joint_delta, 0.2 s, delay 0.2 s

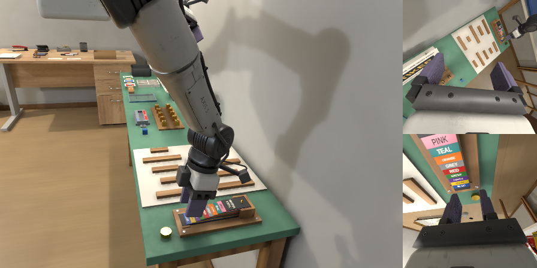R joints 49 79 -109 102 69 -45 -148, 229 -505 55, -19 -1 -98, 1 -100 1, 38. L joints 39 33 -50 141 51 -83 -136, 362 35 372, 29 -61 -74, -67 -68 30, 94. Torso joints 529. Base. Camera 84 -975 465, 29 86 -42, 95 -29 6

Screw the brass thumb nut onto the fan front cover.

R412558479550259671683500 L500500500500499500500500
